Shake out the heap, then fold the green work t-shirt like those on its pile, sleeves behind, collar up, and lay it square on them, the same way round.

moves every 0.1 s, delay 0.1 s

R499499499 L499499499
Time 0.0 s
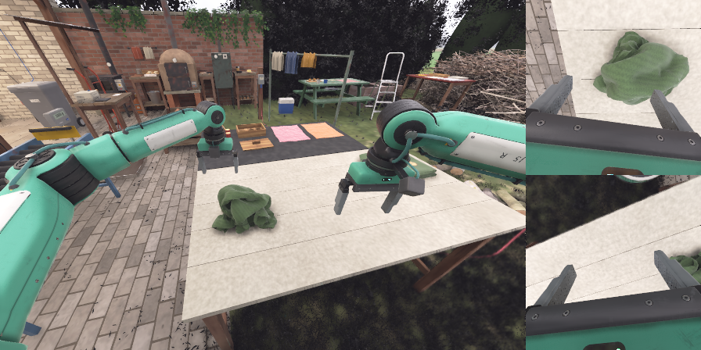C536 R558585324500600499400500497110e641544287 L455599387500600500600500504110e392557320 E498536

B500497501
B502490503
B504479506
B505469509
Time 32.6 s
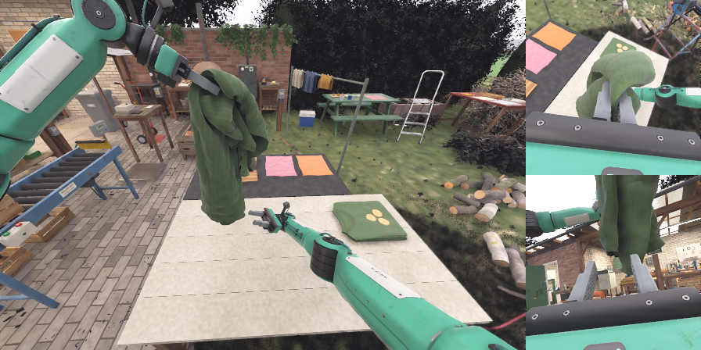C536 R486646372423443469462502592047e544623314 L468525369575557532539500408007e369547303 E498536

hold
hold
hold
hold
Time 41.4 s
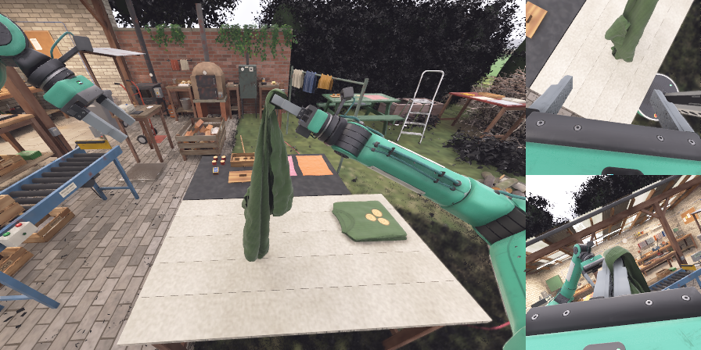C536 R504528368413461529517531594003e628577306 L410545356552582522539500408109e346553276 E498536

R501494499 L496497496
hold
hold
hold
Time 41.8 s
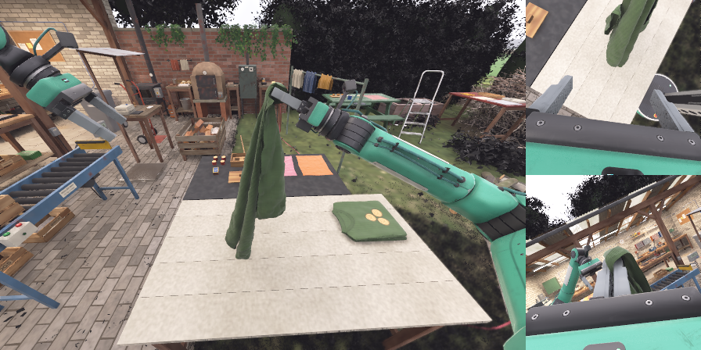C536 R504525368413462531519532593003e627576307 L407544354553582522539500408109e345553274 E498536

hold
hold
L502499498
L503499498
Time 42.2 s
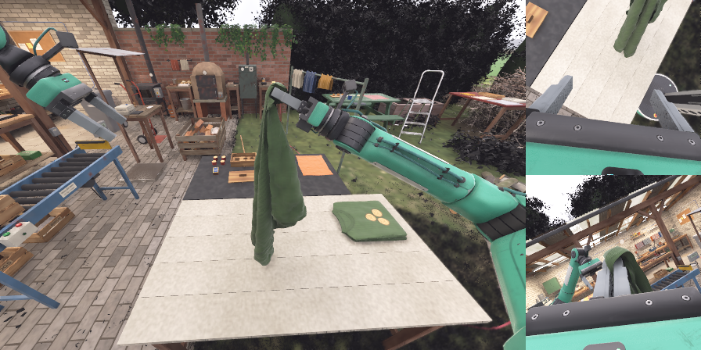C536 R504525367413461531519532593003e627576307 L407544354553582522539500408109e345553274 E498536

hold
hold
hold
hold
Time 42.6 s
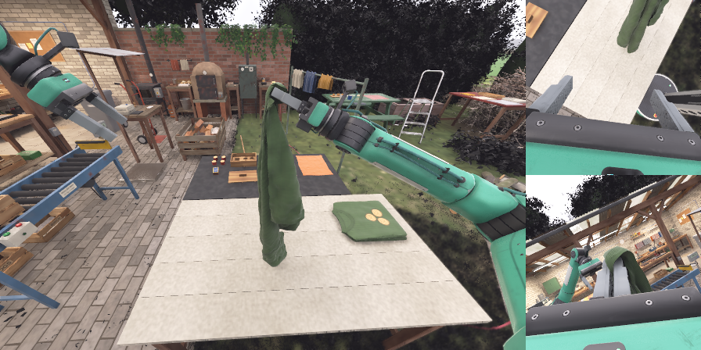C536 R504525367413461531519532593003e627576306 L407544354553582522539500408109e345553274 E498536

hold
hold
hold
hold
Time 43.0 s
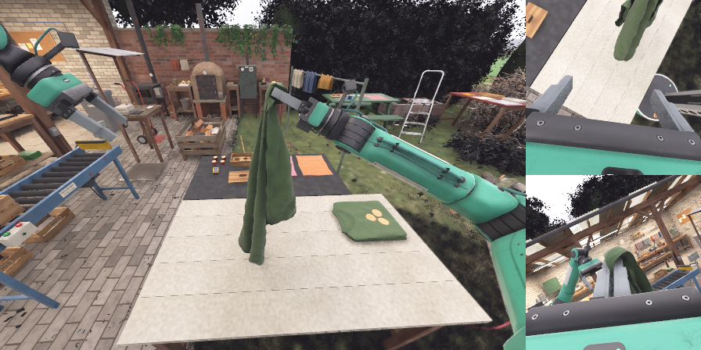C536 R504525367413462531519532593003e627576307 L407544354553582522539500408109e345553274 E498536

hold
hold
hold
hold
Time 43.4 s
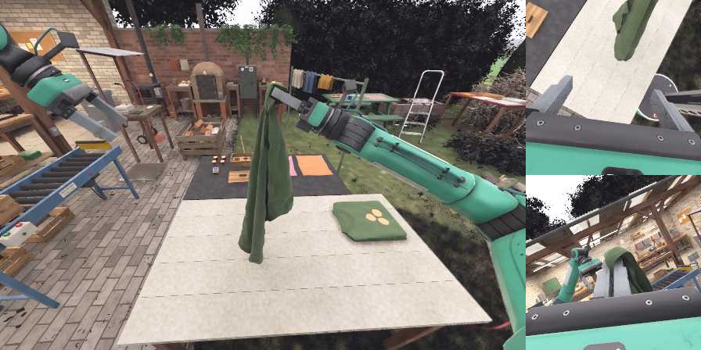C536 R504525367413461531519532593003e627576307 L407544354553582522539500408109e345553274 E498536

hold
hold
hold
hold
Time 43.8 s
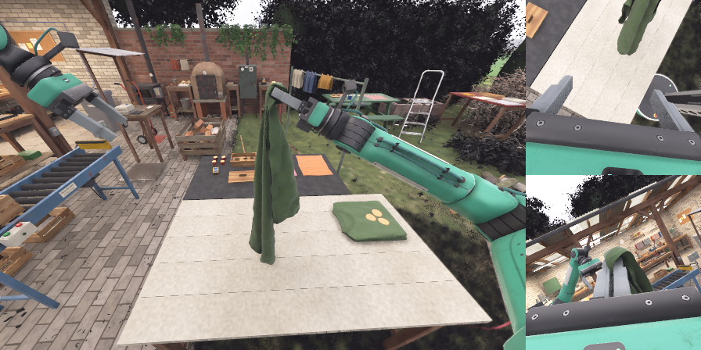C536 R504525367413461531519532593003e627576307 L407544354553582522539500408109e345553274 E498536

hold
hold
hold
hold
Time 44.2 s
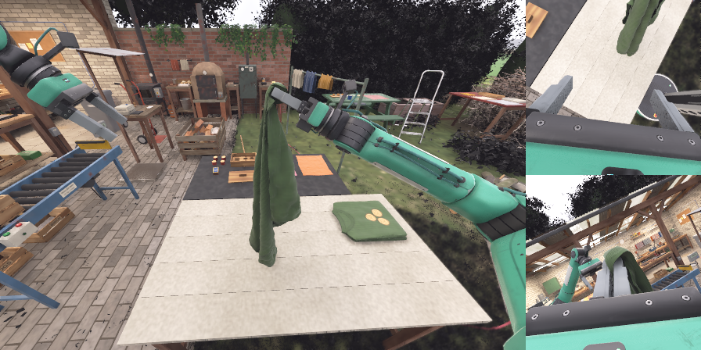C536 R504525367413461531519532593003e627576307 L407544354553582522539500408109e345553274 E498536

hold
hold
hold
hold
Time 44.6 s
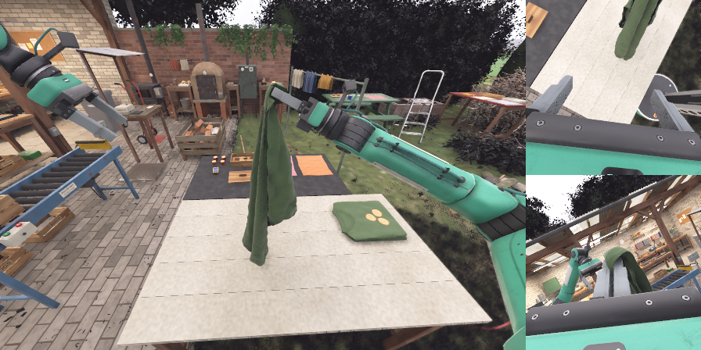C536 R504525367413461531519532593003e627576307 L407544354553582522539500408109e345553274 E498536

hold
hold
hold
hold
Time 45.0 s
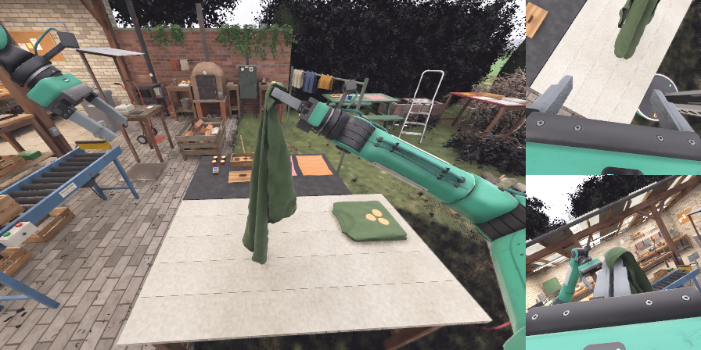C536 R504525367413461531519532593003e627576307 L407544354553582522539500408109e345553274 E498536

hold
hold
hold
hold
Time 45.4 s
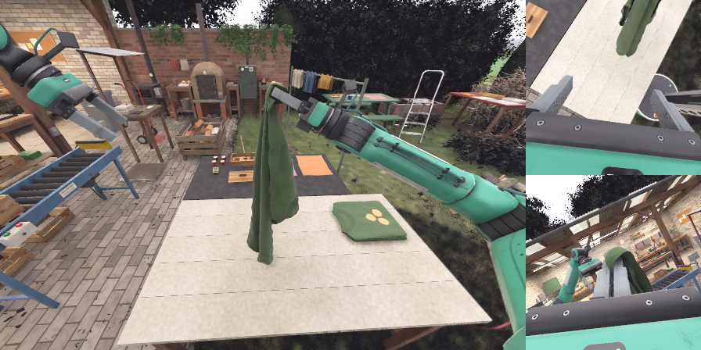C536 R504525367413461531519532593003e627576307 L407544354553582522539500408109e345553274 E498536

hold
hold
hold
hold
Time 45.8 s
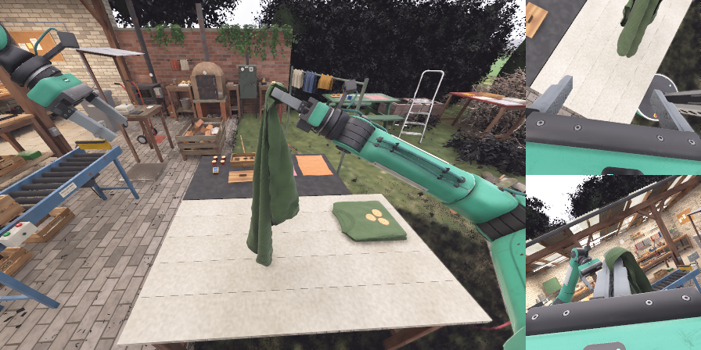C536 R504525367413461531519532593003e627576307 L407544354553582522539500408109e345553274 E498536

hold
hold
hold
hold
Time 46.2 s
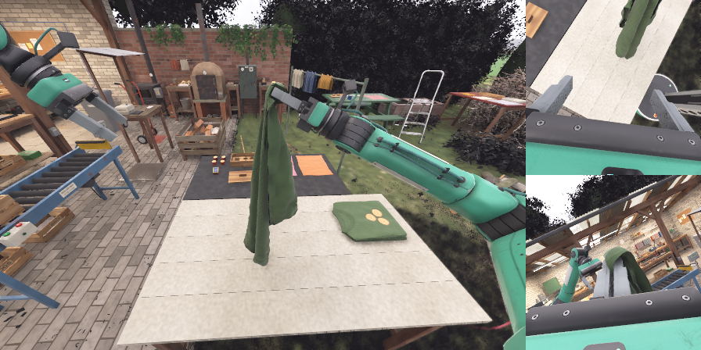C536 R504525367413461531519532593003e627576307 L407544354553582522539500408109e345553274 E498536

hold
hold
hold
hold
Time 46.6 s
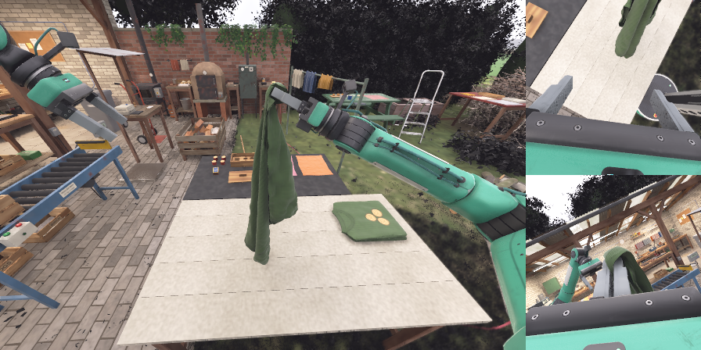C536 R504525367413461531519532593003e627576307 L407544354553582522539500408109e345553274 E498536

hold
hold
hold
hold
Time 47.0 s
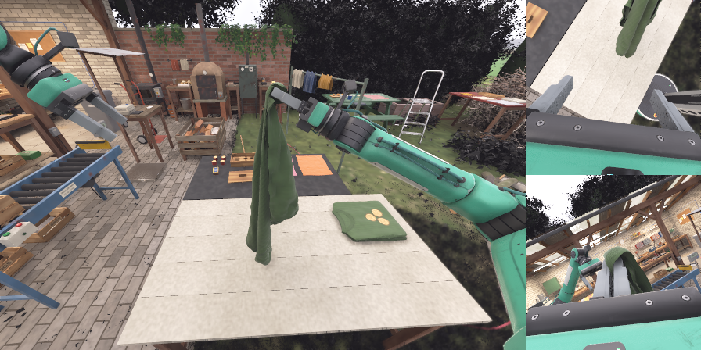C536 R504525367413461531519532593003e627576307 L407544354553582522539500408109e345553274 E498536

hold
hold
hold
hold
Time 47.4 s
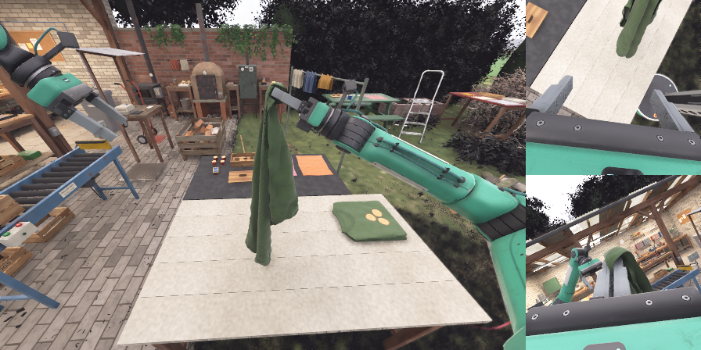C536 R504525367413461531519532593003e627576307 L407544354553582522539500408109e345553274 E498536

hold
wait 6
R501496500497500501500
R502493502493499503500
R503491504489498505500
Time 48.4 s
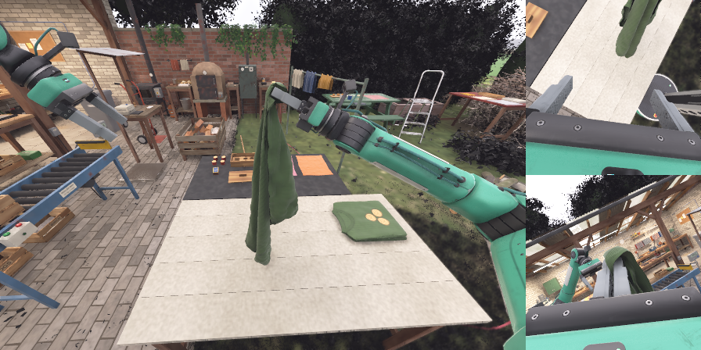C536 R504525368413462531518534592003e627575307 L407544354553582522539500408109e345553274 E498536

R503490506486497506500
R503489506485497506500
R503489506485497506500
R503489505484497506500
